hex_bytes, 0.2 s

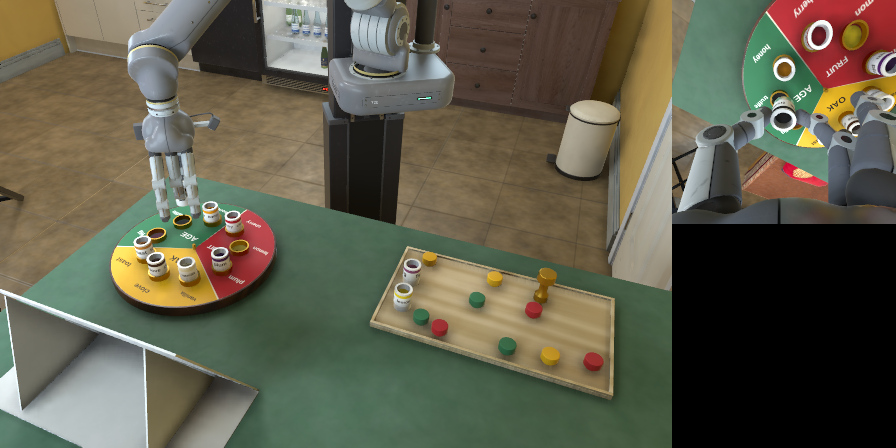R -337 637 977, 0 100 0, 20 0 -98, 28, tips 0 -27 176, 30 95 176, 0 24 178, -30 94 176. Base. Camera 769, 0 60 80, 100 1 0

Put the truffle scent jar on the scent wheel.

76D7B6927800800800EAC800800800800800800800800800800800800800800800
